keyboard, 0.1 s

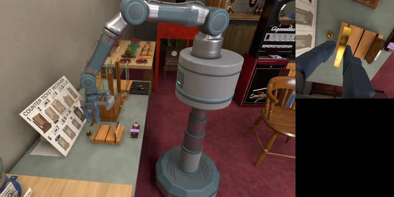R -274 621 779, 3 100 0, 100 -3 -8, 26. Base. Camera 743, 1 52 85, 100 -2 0

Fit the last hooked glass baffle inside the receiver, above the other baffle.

> f1
